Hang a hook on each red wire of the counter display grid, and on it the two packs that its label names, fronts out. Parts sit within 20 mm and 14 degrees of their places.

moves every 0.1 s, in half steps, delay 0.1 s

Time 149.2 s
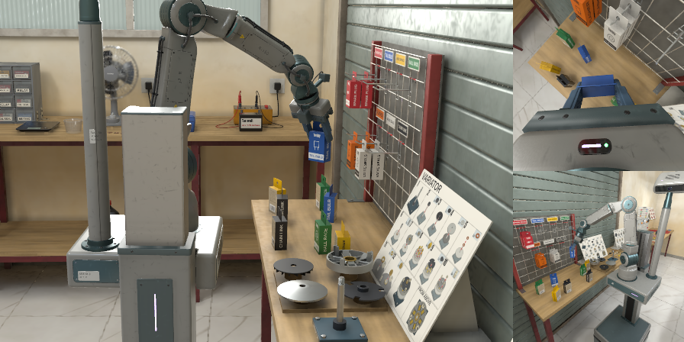C514 R550592724535587535571499430053e457509665

R538430568500548500500
R539430569500548500500
R539430569500548500500
R539430569501548498500
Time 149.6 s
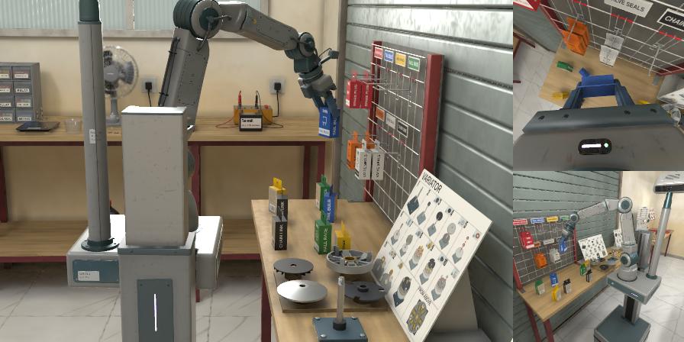C514 R558577739545587521544499410053e469511667

R538432568501546498500
R540438563500542500500
R544448556500538500500
R542466538501526498500
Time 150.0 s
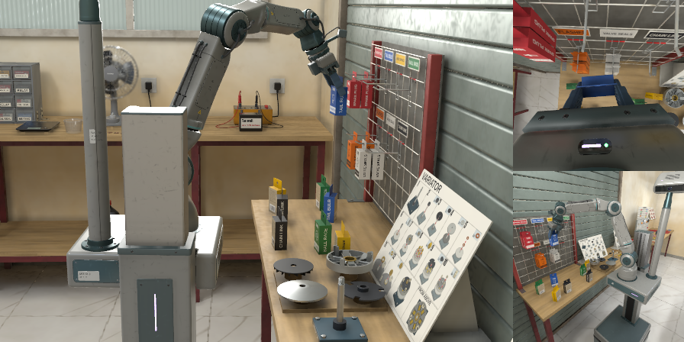C514 R566564753549587506514499401053e484518679

R533484520503514499500
R521494505
R510498501
hold
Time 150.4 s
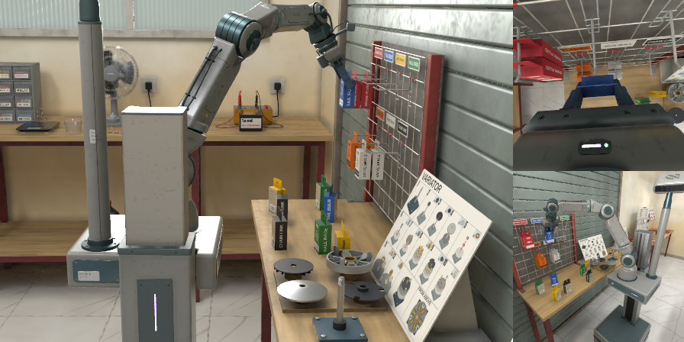C514 R571562755550587504508500400053e489521683

hold
hold
hold
R506506502499502497500e508506501
R511510504499502496500
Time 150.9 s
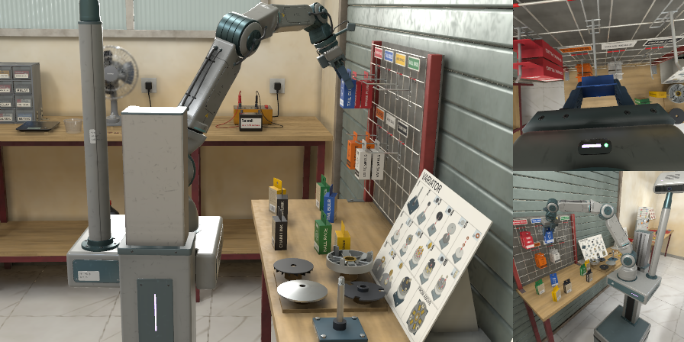C514 R571562756550586504508500400053e490522683

R520512503
R525508502
R527508501
R529510502
